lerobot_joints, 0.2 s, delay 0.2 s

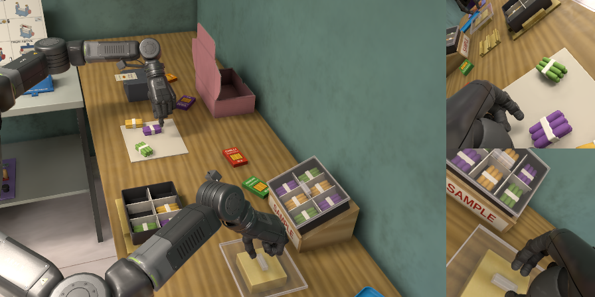R joints 95 51 -77 84 -115 66 -146, 652 -298 81, 4 0 -100, 100 4 4, 26, tips 15 26 125, 24 67 126, 7 67 125, -10 40 66, -22 39 60. L joints 98 59 -86 71 125 -80 -74, 540 343 52, 1 -3 -100, -12 99 -3, 25, tips 15 -19 124, 15 -74 126, 6 -44 74, -10 -40 66, -21 -39 60. Torso joints 187. Base. Camera 332 -930 853, 26 77 -58, 95 -29 4
{"right_j1.pos": 94.7, "right_j2.pos": 50.6, "right_j3.pos": -77.1, "right_j4.pos": 84.3, "right_j5.pos": -114.7, "right_j6.pos": 65.7, "right_j7.pos": -146.0, "right_grip.pos": 27, "right_thumb_x.pos": 15.1, "right_thumb_y.pos": 25.8, "right_thumb_z.pos": 124.7, "right_index_x.pos": 23.5, "right_index_y.pos": 67.0, "right_index_z.pos": 125.6, "right_middle_x.pos": 6.5, "right_middle_y.pos": 66.7, "right_middle_z.pos": 124.9, "right_ring_x.pos": -9.9, "right_ring_y.pos": 40.1, "right_ring_z.pos": 65.8, "right_little_x.pos": -21.7, "right_little_y.pos": 39.2, "right_little_z.pos": 60.0, "left_j1.pos": 97.6, "left_j2.pos": 59.4, "left_j3.pos": -86.4, "left_j4.pos": 71.1, "left_j5.pos": 125.3, "left_j6.pos": -80.1, "left_j7.pos": -74.4, "left_grip.pos": 26, "left_thumb_x.pos": 14.6, "left_thumb_y.pos": -19.5, "left_thumb_z.pos": 124.3, "left_index_x.pos": 15.1, "left_index_y.pos": -74.5, "left_index_z.pos": 125.9, "left_middle_x.pos": 5.8, "left_middle_y.pos": -43.8, "left_middle_z.pos": 74.2, "left_ring_x.pos": -9.8, "left_ring_y.pos": -40.0, "left_ring_z.pos": 65.8, "left_little_x.pos": -21.2, "left_little_y.pos": -38.7, "left_little_z.pos": 59.7, "t1.pos": 187.1, "forward.pos": 0.0, "left.pos": 0.0, "turn_left.pos": 0.0}

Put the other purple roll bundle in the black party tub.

{"right_j1.pos": 94.7, "right_j2.pos": 50.6, "right_j3.pos": -77.1, "right_j4.pos": 84.3, "right_j5.pos": -114.7, "right_j6.pos": 65.7, "right_j7.pos": -146.0, "right_grip.pos": 27, "right_thumb_x.pos": 15.3, "right_thumb_y.pos": 25.9, "right_thumb_z.pos": 124.7, "right_index_x.pos": 23.3, "right_index_y.pos": 67.2, "right_index_z.pos": 124.9, "right_middle_x.pos": 6.5, "right_middle_y.pos": 66.9, "right_middle_z.pos": 125.0, "right_ring_x.pos": -9.9, "right_ring_y.pos": 40.1, "right_ring_z.pos": 65.6, "right_little_x.pos": -21.5, "right_little_y.pos": 38.7, "right_little_z.pos": 59.7, "left_j1.pos": 96.4, "left_j2.pos": 59.4, "left_j3.pos": -86.3, "left_j4.pos": 71.2, "left_j5.pos": 125.1, "left_j6.pos": -79.2, "left_j7.pos": -74.9, "left_grip.pos": 26, "left_thumb_x.pos": 14.8, "left_thumb_y.pos": -20.2, "left_thumb_z.pos": 124.3, "left_index_x.pos": 15.0, "left_index_y.pos": -74.1, "left_index_z.pos": 125.9, "left_middle_x.pos": 6.2, "left_middle_y.pos": -43.5, "left_middle_z.pos": 73.9, "left_ring_x.pos": -9.8, "left_ring_y.pos": -40.6, "left_ring_z.pos": 65.2, "left_little_x.pos": -21.0, "left_little_y.pos": -38.6, "left_little_z.pos": 59.8, "t1.pos": 187.1, "forward.pos": 0.0, "left.pos": -0.2, "turn_left.pos": 0.0}
